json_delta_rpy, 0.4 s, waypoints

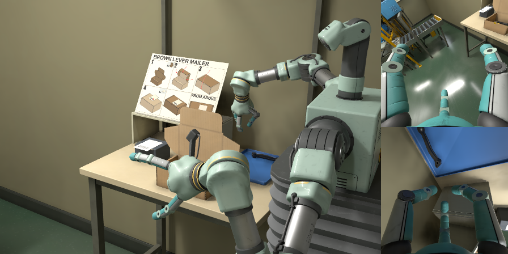R 534 -565 1029, 8 -40 -91, 85 51 -15, 34, tips 0 -25 146, 22 12 147, -22 13 147. L 348 442 1232, 85 -36 -38, -33 -93 13, 142, tips 0 82 147, 71 -41 147, -71 -41 147. Base. Camera -164 1285 1703, 43 -84 -33, -89 -46 1

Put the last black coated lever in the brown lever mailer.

{"right": {"position": {"x": -80.4, "y": -87.7, "z": -100.5}, "rotation": {"roll": 23.9, "pitch": 4.5, "yaw": -4.9}, "thumb": {"thumb_x": 0.0, "thumb_y": -0.2, "thumb_z": 0.3}, "index": {"index_x": -0.1, "index_y": 0.0, "index_z": -0.2}, "middle": {"middle_x": -0.6, "middle_y": 0.0, "middle_z": 0.0}}, "left": {"position": {"x": 0.5, "y": -0.6, "z": 0.3}}}
